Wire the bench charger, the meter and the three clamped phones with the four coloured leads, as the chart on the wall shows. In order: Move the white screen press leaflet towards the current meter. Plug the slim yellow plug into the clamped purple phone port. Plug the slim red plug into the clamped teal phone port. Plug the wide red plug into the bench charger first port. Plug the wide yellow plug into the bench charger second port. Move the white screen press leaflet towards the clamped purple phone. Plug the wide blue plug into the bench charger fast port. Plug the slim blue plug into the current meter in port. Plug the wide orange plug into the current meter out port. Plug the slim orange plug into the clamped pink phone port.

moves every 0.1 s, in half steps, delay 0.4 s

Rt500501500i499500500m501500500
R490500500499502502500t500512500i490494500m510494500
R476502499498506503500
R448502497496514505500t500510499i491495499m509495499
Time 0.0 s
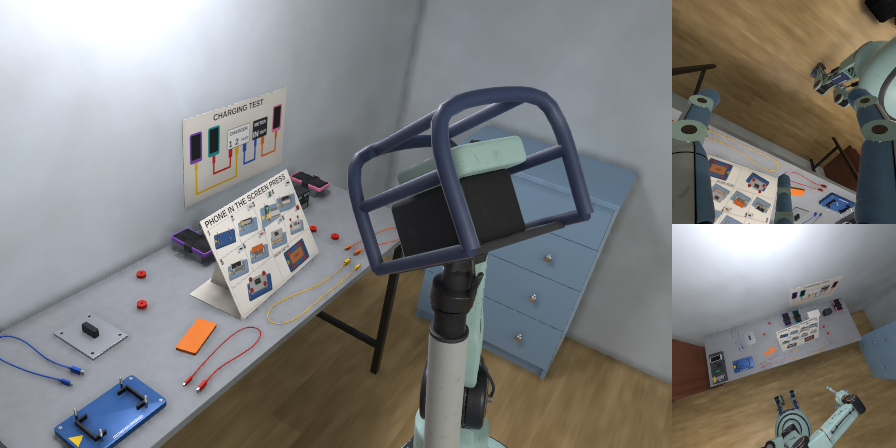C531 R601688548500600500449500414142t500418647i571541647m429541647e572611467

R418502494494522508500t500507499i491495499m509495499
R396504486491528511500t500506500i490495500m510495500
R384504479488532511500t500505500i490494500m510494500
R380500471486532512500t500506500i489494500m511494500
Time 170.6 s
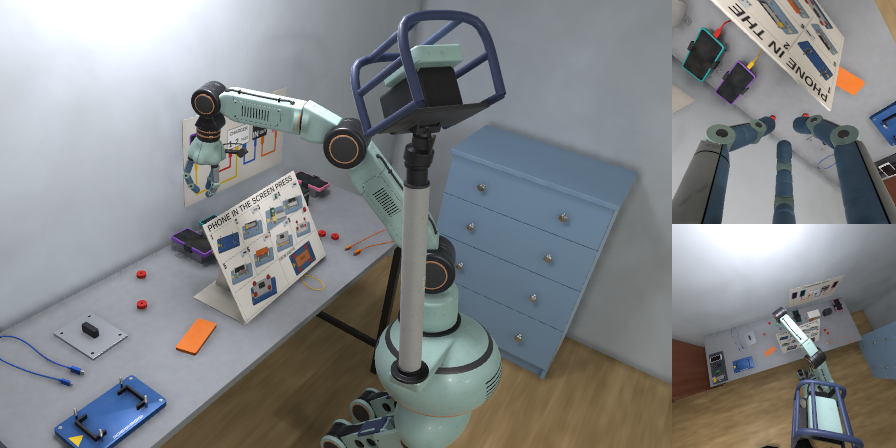C531 R433684586493600504467502405024t500480647i517510647m483510647e520633561

B500540501
B500540501
B500540500
B500540500
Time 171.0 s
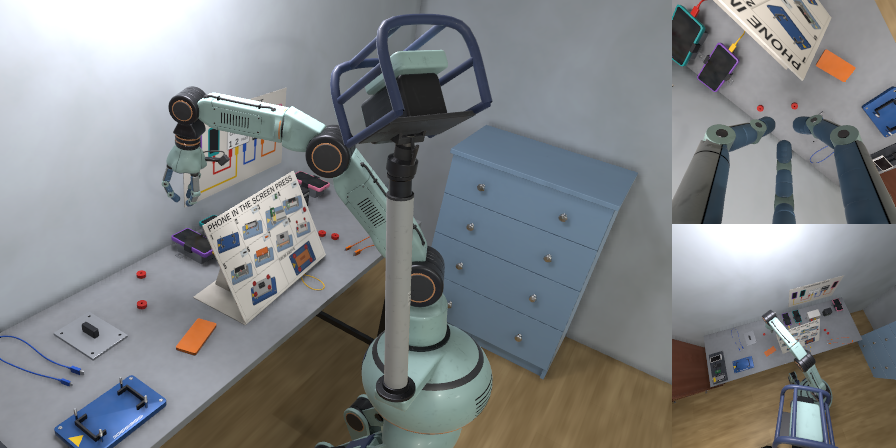C531 R423685572493600504467502405024t500480647i517510647m483510647e510633547

B500539500
B500539500
B500539500
B500538500
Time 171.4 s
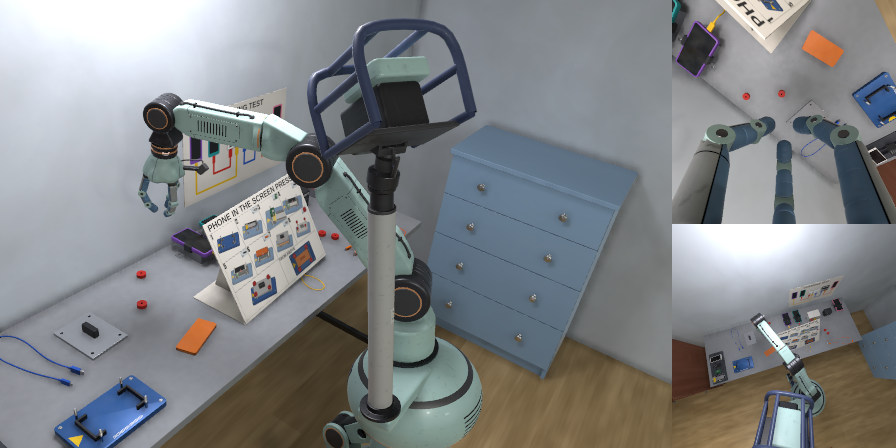C531 R413685557493600504467502405024t500480647i517510647m483510647e500633532

B500537500
R502500501 B499536500
B499535500
B500534500
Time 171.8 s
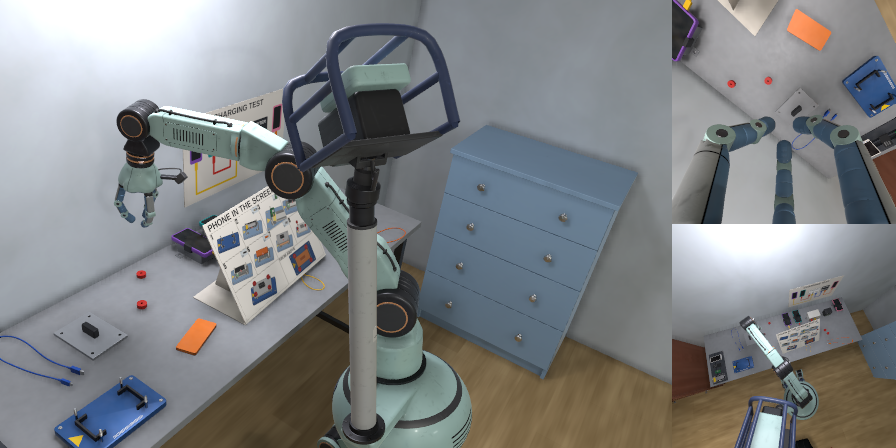C531 R404685543493600504468502405024t500480647i517510647m483510647e491633518

B500533501
B500531501
B500530500
B500528500
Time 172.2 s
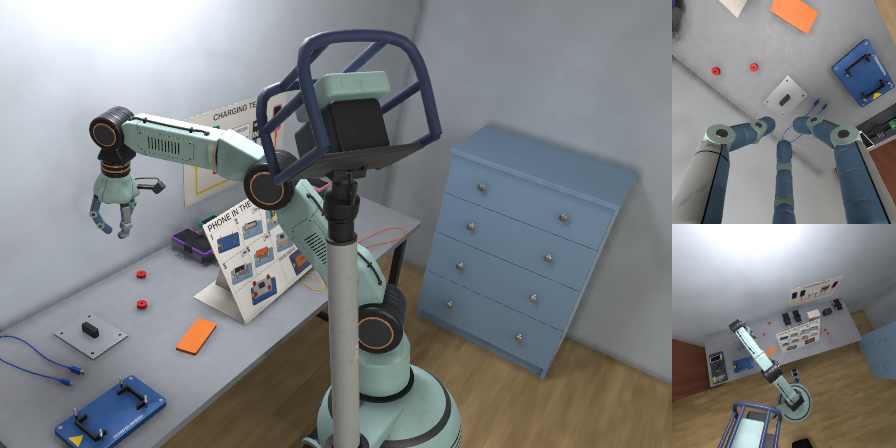C531 R395685530493600504468502405024t500480647i517510647m483510647e482633505

B500526500
B500524500
B500523500
B500521500
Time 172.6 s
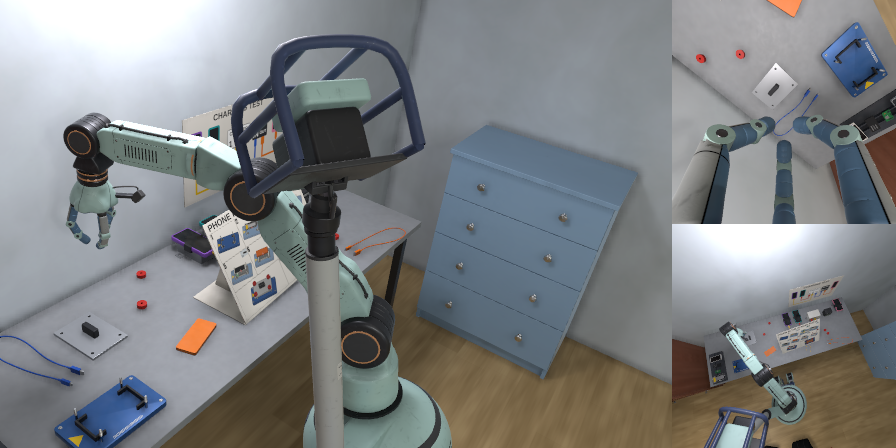C531 R388685520493600504468502405024t500480647i517510647m483510647e476633497

B500519500
B500517500
B500515500
B500512500
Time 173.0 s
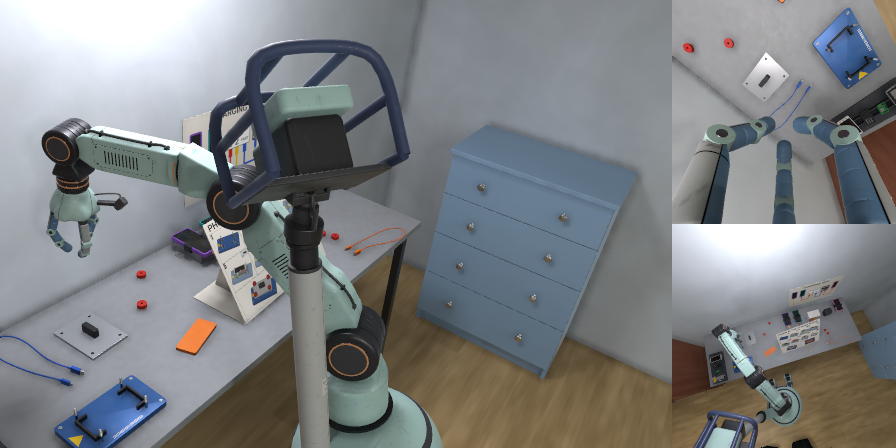C531 R382685511493600504468502405024t500480647i517510647m483510647e470633488

B500510500
B500508500
B500506500
hold
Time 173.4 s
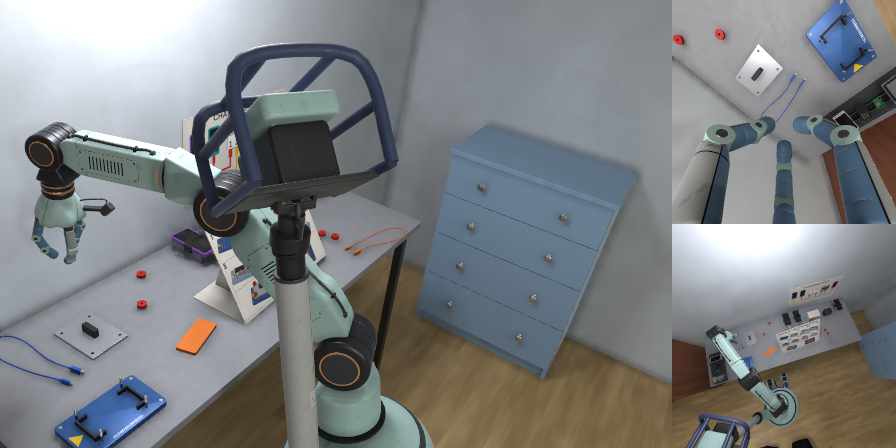C531 R377685504493600504468502405024t500480647i517510647m483510647e465633481

B500501500
hold
hold
R498502499
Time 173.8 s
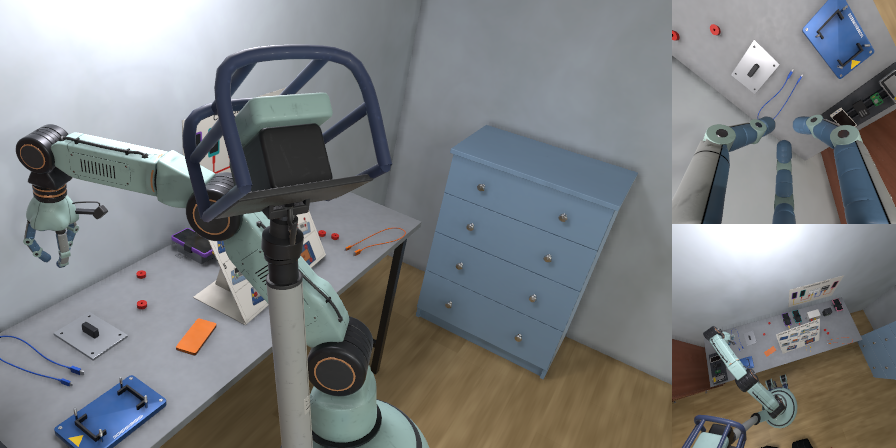C531 R375685501493600504468502405024t500480647i517510647m483510647e464633478

R498514499498500499500
R496530499497500495500
R491556495495500491500
R486582492493498487500
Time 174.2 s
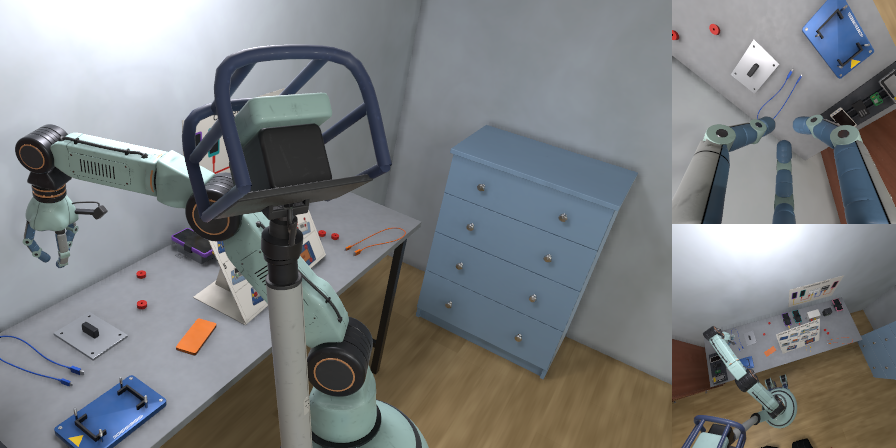C531 R375685501493600504468502405024t500480647i517510647m483510647e463633478

R487604490491498483500
R487614490491500483500
R489618488490500484500
R489616488488500486500
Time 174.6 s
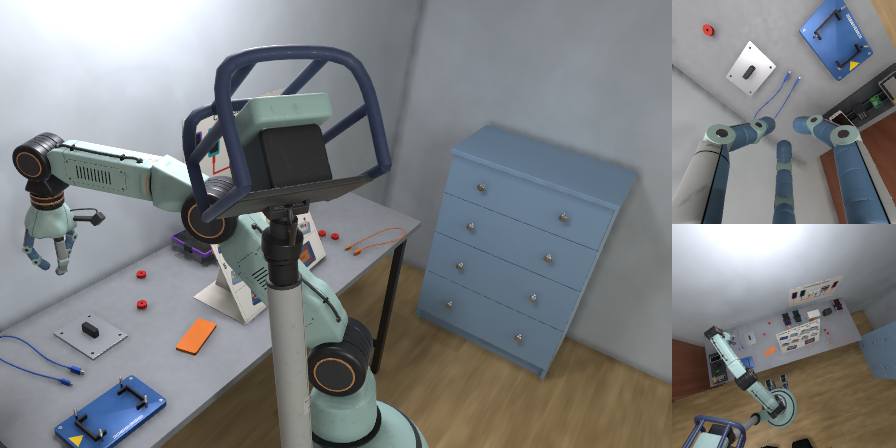C531 R374694500498600501468501405024t500480647i517510647m483510647e458638479

R489618488488500486500
R490616487490500487500
R493608487493500489500
R496596489493500492500
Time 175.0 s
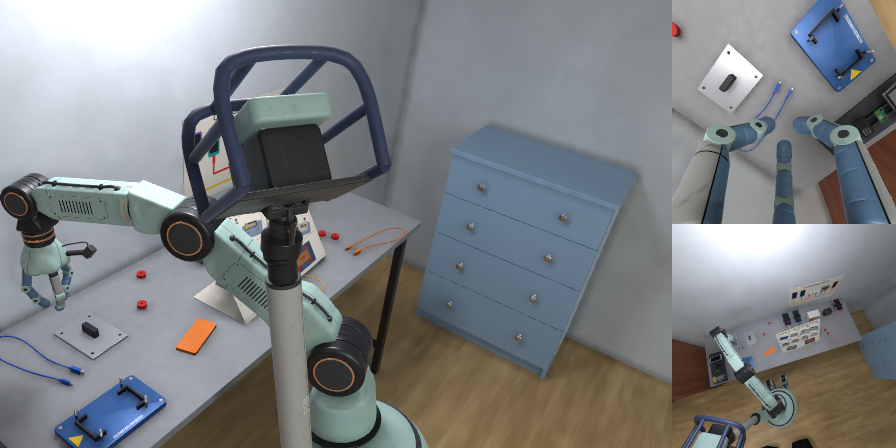C531 R372719498512599494468498405024t500480647i517510647m483510647e448653482

R499584494
R500572497498500499500
R500554500
R500536500
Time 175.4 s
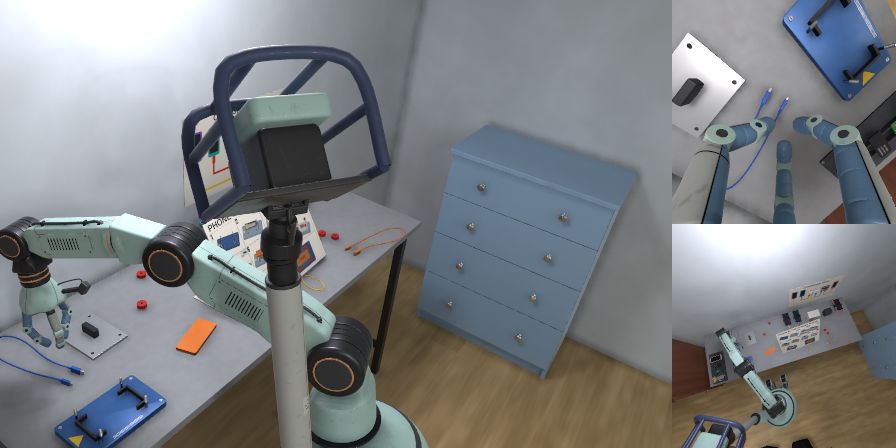C531 R370743495521597487468494405024t500480647i517510647m483510647e440670483

R500518500
hold
hold
R501506493
